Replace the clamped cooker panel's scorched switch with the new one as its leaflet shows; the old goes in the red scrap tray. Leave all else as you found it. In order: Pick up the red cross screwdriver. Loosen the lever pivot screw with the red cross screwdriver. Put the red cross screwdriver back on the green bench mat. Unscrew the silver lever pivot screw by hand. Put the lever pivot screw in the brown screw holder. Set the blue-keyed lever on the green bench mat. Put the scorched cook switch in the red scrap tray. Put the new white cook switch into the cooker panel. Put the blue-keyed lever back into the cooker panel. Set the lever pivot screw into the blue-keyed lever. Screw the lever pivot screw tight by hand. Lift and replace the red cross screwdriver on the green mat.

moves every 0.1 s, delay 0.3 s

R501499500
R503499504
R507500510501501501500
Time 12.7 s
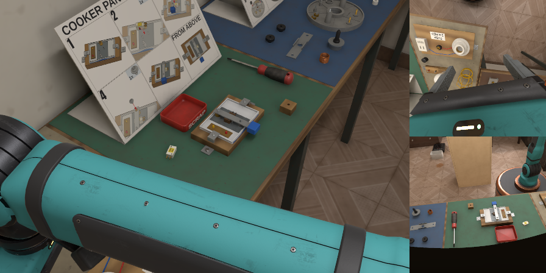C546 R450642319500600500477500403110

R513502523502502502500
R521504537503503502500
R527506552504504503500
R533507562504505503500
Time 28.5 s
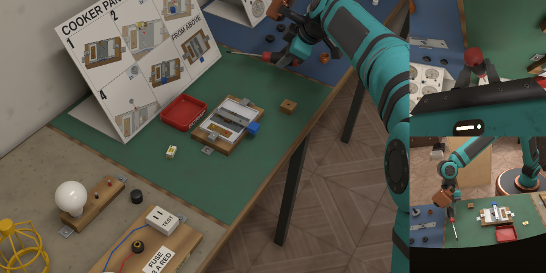C546 R550686499463586534460519410032

R497513495496504503500
R499507497498502501500
R500502498
R501500499
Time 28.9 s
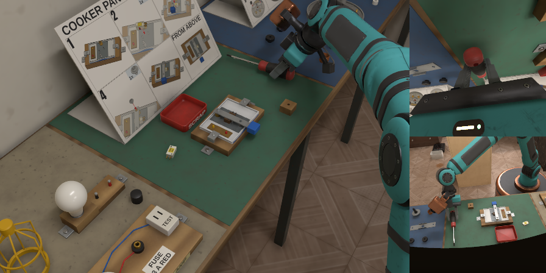C546 R547694497459587528445501416032

hold
hold
R501500499500500500524
hold
hold
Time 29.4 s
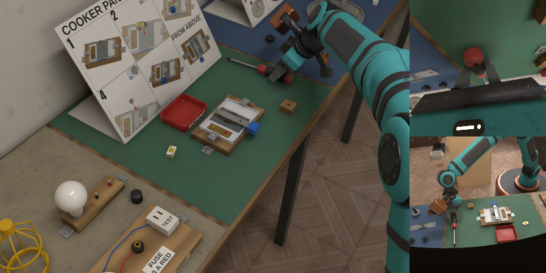C546 R547695497458587528444500417032

hold
hold
hold
R501492499499500499500
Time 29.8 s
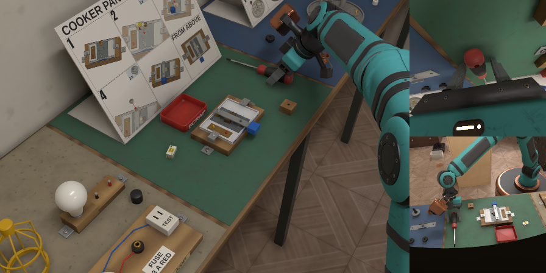C546 R547696497459587528444500417056

R501485498498501498500
R499476496495505497500
R496470492491512497494
R491469487486524498500
R486473481481536500493
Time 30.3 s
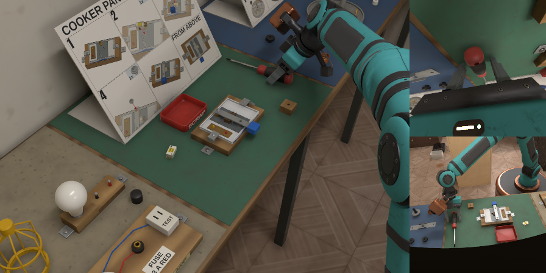C546 R547694497459587527444500417056

R482479477479546502500
R479485475478552503494
R478488474479555503500
R477489474480557503500
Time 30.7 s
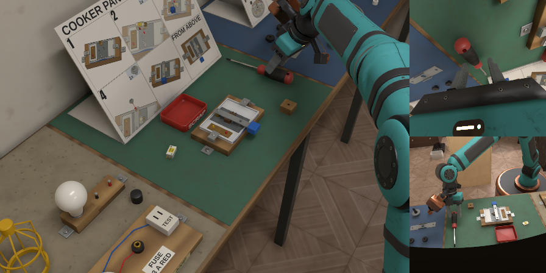C546 R544684492468592522422488438044

R477490473481557502494
R477490473482558502500
R477490473483558501496
R476492473485559500500
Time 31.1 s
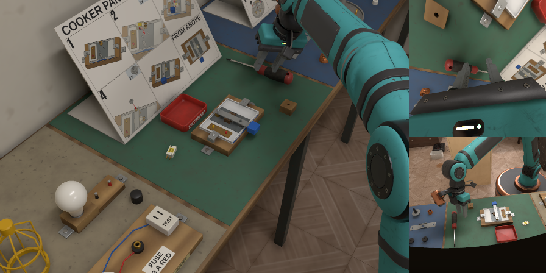C546 R536680484476596516403476501032

R475495472486560500497
R474498471487561500500
R475500470488562499497
R474501470489562499500
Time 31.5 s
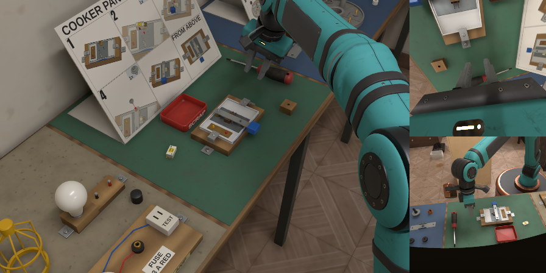C546 R528678475484598511427481566025

R474502471491563498500
R473503471492563498497
R474504471493563497500
R476505473494560497500
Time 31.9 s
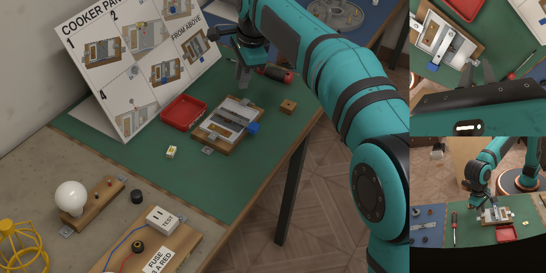C546 R519678466492599506490493599022

R480506477495554498500
R486508482496544498500
R491507489498531499500
R496506494499519500497
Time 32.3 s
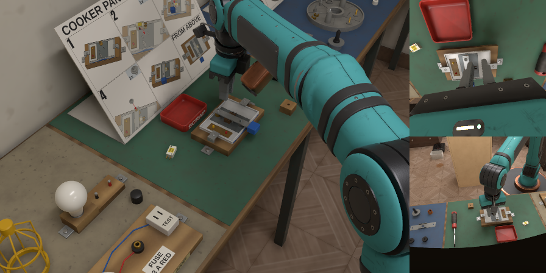C546 R510680457498600503558499581019

R499503498500509500497
R501500498500504500497
hold
hold
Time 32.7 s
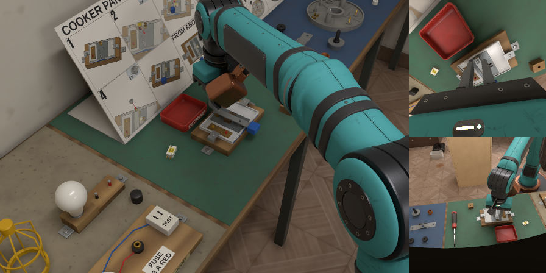C546 R507683453500600500583500556016

hold
hold
hold
R501502499
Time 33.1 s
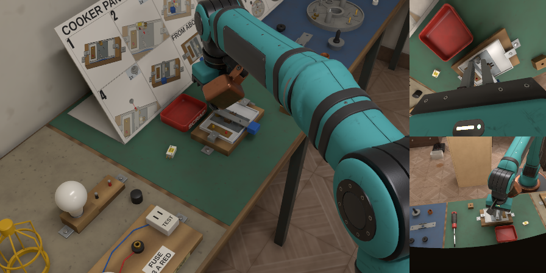C546 R507683453500600500584499554016

R502505498500500501500
R502507498
R502507498500500501484
hold
R501501499500496500500
R500501499500477500500
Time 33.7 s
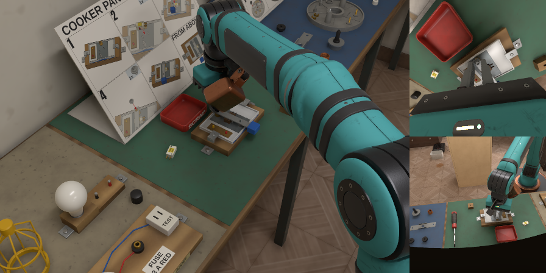C546 R507686453500600500584500554014

R500501499500456500500
R501501499500439500500
R501501500501432500500
R501501500501430500500
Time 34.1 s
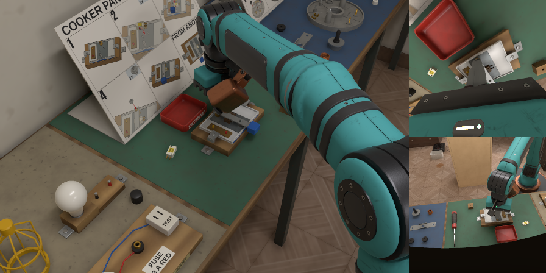C546 R507686453499600500576500565000

R501501500501430500500
R500501500501430499500
R500501500501430499500
R500501499501430500500
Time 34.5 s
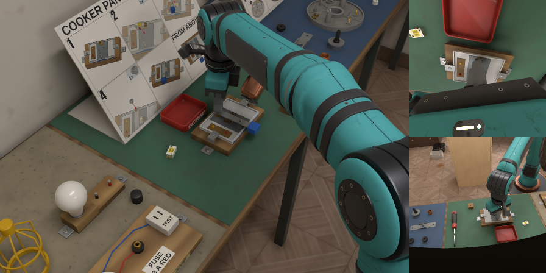C546 R507686453499600500500500600000

R500501499501430500500
R501501499500430500500
R501501499501430500500
R501501499500430500500
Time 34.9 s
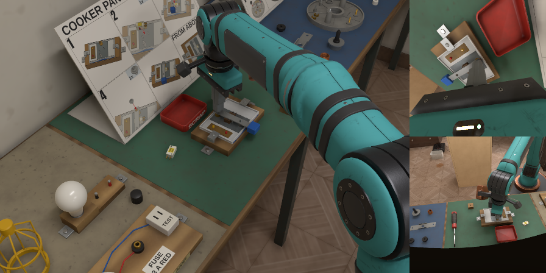C546 R507686453500600500427500568000

R501501499500430501500
R500501499500430500500
R500501499500430501500
R500501499501430500500
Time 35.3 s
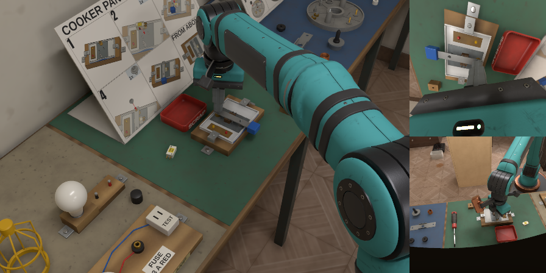C546 R507686453500600500400500493000

R500501499500430501500
R501501499500430501500
R501501499500430500500
R501501499500430500500
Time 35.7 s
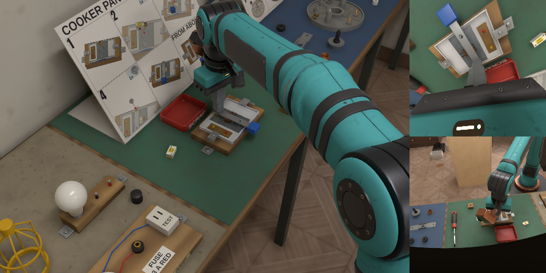C546 R507686453500600500437500423000

R501501498500430500500
R501501498500430500500
R501501498500430500500
R501501499500431500500
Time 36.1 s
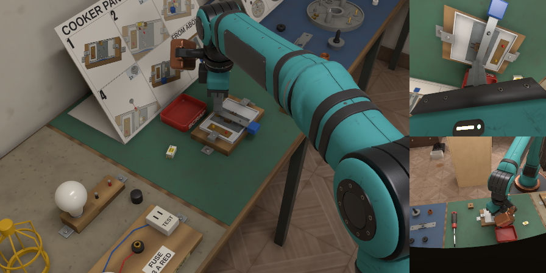C546 R507686453500600500503500400000

R501501499499431500500
R501501499499431500500
R501501499500430500500
R501501499500441500517
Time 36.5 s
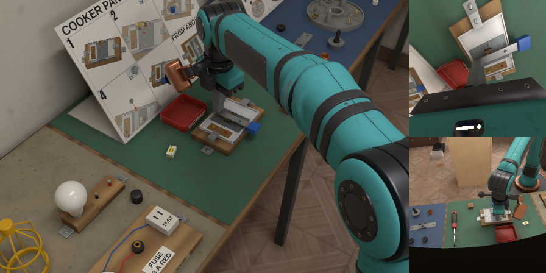C546 R507686453500600501581501441000

R501501499500462499500
R501501500500493499500
R501498499500526500500
R500497499500551500500
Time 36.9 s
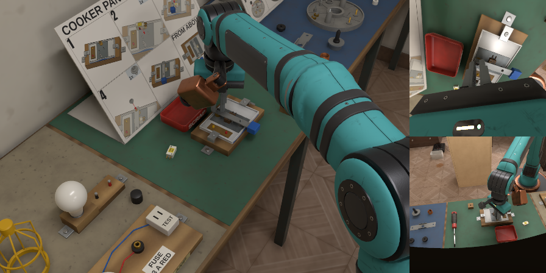C546 R507686453499600500600501507017

R501497499500565500500
R500498499500569500500
R501498499500570500500
R501498499500570500500
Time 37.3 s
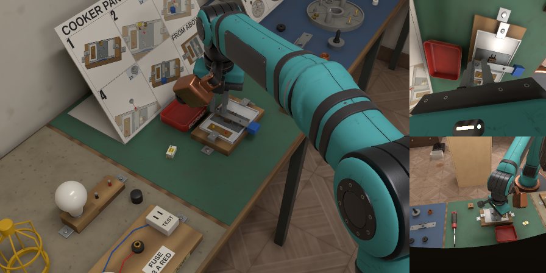C546 R507686453500600500594500465017

R501498499500570500500
R501498499501569500500
R500498499501569500500
R500498498501569500500
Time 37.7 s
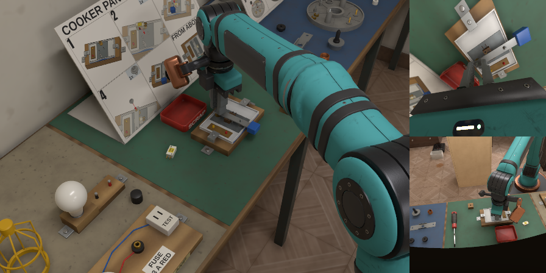C546 R507686453500600499538499408017

R500498499501570500500
R501498499500570500500
R501498499500570500500
R501499499500569500500
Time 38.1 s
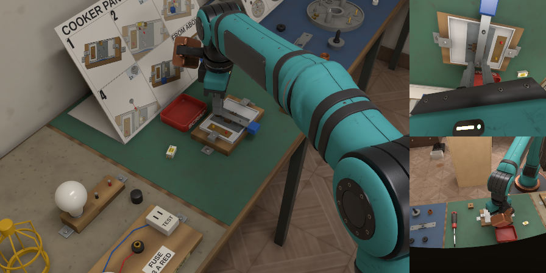C546 R507686453500600500459500409017

R501499499501569500500
R500498499501569500500
R500498499500570500500
R500498499500570500500
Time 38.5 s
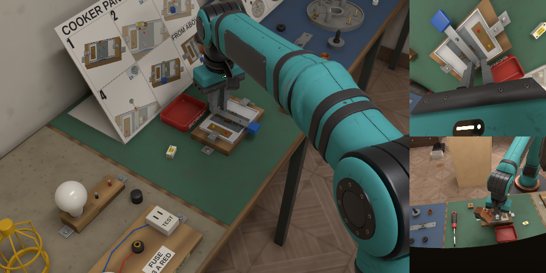C546 R507686453500600500406500467017

R501499499500570500500
R501498499500569500500
R501498499500569500500
R501498499499569500500
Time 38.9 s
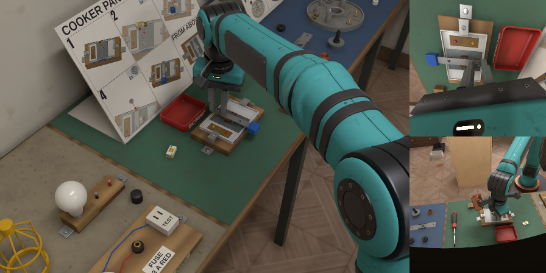C546 R507686453500600500407500537017

R501499499499570500500
R500499499499570500500
R500499499500570500500
R500498499500569500500
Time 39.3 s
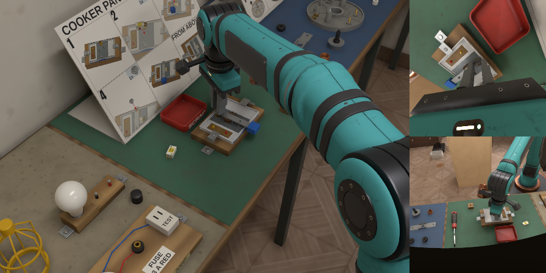C546 R507686453500600500473500596017

R501498499500569500500
R501498499500568500500
R501498499500552500500
hold
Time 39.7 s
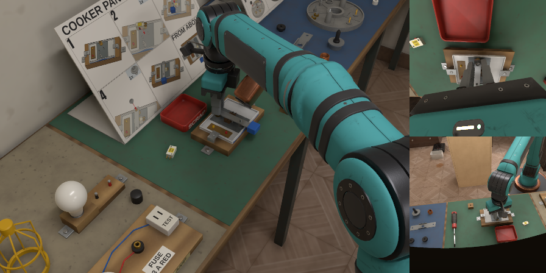C546 R507686453500600500551500586017

R501498499500511501500
hold
hold
hold
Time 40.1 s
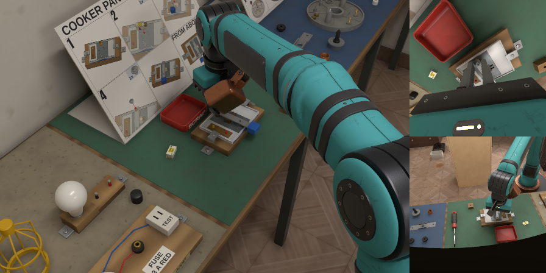C546 R507686453500600500584499555017

R500499499500499500483
R500499499500495500500
R500499499500477500500
R501499499500456500500
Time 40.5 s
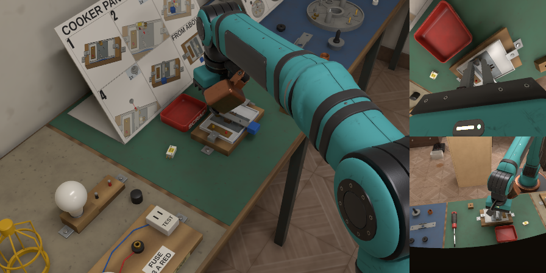C546 R507686453500600500584500554013

R501499499500440500500
R501499499500433500500
R501499499500431500500
R501499499501430500500
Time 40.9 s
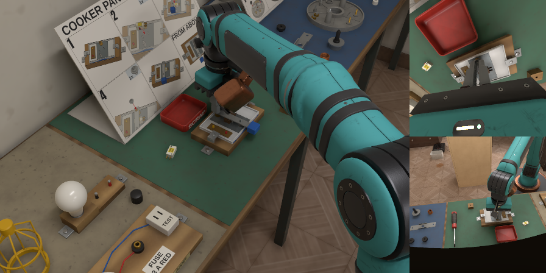C546 R507686453500600500556500583007

R501499499501430500500
R501499499501430500500
R501499499501430500500
R501499499501431500500
